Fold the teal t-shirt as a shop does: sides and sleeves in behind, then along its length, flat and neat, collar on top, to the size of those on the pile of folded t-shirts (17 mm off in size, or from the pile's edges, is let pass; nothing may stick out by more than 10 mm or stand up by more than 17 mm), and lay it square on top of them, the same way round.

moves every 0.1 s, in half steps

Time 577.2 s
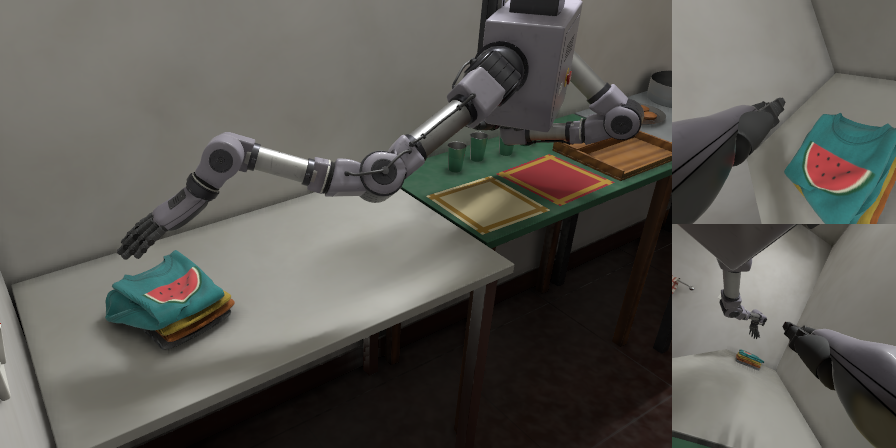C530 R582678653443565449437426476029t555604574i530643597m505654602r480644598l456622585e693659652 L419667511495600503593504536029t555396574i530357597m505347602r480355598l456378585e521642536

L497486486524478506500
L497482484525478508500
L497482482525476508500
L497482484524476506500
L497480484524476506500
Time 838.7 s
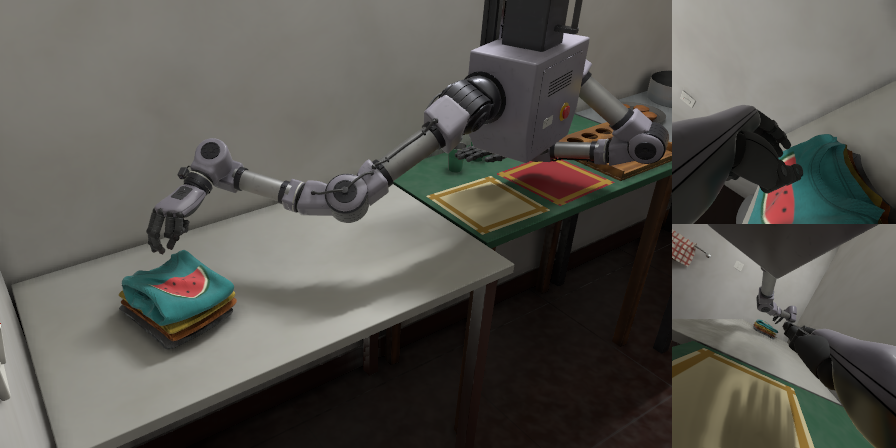C530 R603704655453580461425441470029t555604574i530643597m505654602r480644598l456622585e712675648 L406682534485592464551538577029t532467624i524419627m505426628r489461571l473463561e505667559

Lt546450469i506441481m500431489r497453553l496478540
Lt521442457i506449473m500436479r492402528l487434537
L500500500t496454463i503473480r492409503l483420512
Lt486473480i501488489m500485489r495447482
Lt491490493i501495494m500490490l495478487
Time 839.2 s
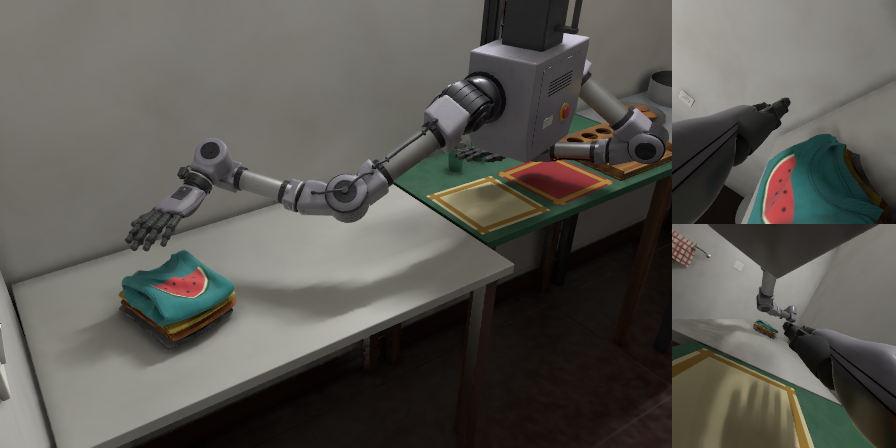C530 R603704655453580461425441470029t555604574i530643597m505654602r480644598l456622585e712675648 L406682534485593465551537578028t560399576i530359599m505353609r481363605l457385592e505667558

Lt494496498r499491491l498492493
L500504498i500499498l499494494
L500508498500500502500
L502512496r500499499
L502516496500502502500
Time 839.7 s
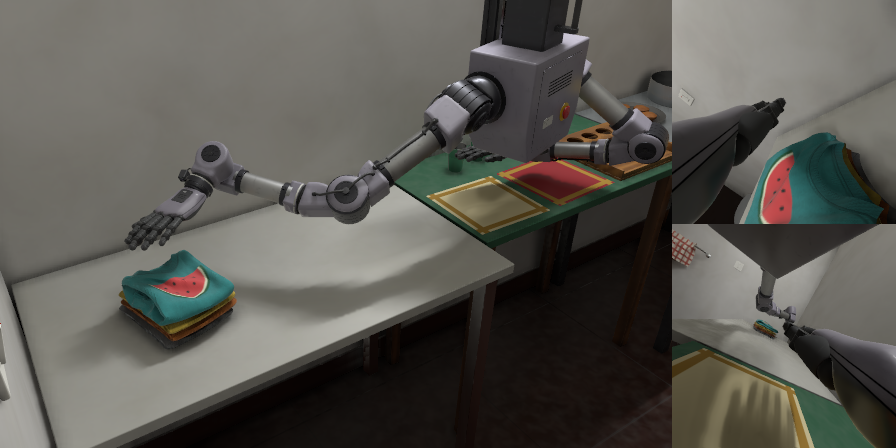C530 R603704655453580461425441470029t555604574i530643597m505654602r480644598l456622585e712675648 L406683534484592465551538578029t556396575i530357597m505347602r480355597l456378585e506667558

L502518494502502502500
L502520494502502504500
L502520494
L502524496502502504500
L502524496
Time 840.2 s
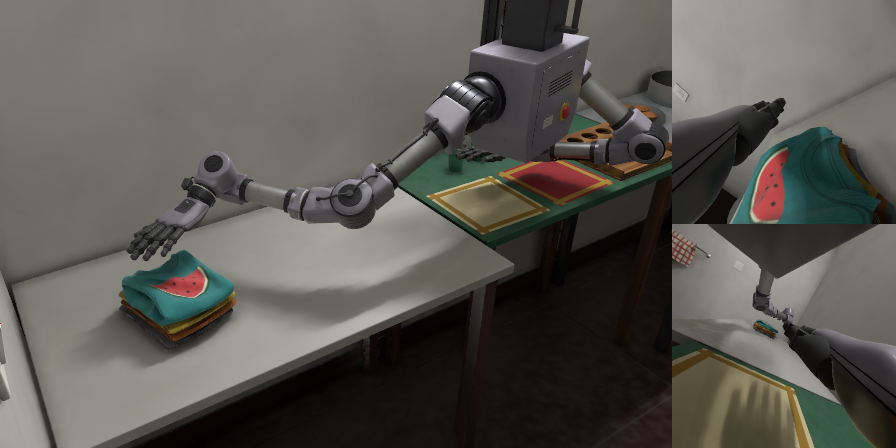C530 R603704655453580461425441470029t555604574i530643597m505654602r480644598l456622585e712675648 L406689533481592467551538577029t556396575i530357597m505347602r480355598l456378585e508668554

L504524494502502504500
L504524494
L502524494502502504500
L502524494
L502522494500500504500
